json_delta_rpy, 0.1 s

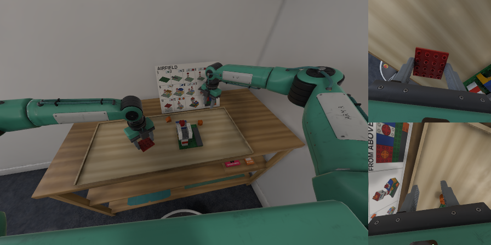R 729 -211 96, 0 0 -100, -83 -56 0, 46. L 482 148 85, -1 0 -100, 60 -80 -1, 63. Base. Camera 135 -6 574, 68 -6 -73, -9 -100 0

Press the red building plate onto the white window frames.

{"left": {"position": {"x": 3.8, "y": -28.6, "z": 21.3}, "rotation": {"roll": 0.0, "pitch": 0.0, "yaw": -4.6}, "grip": 0.47}}
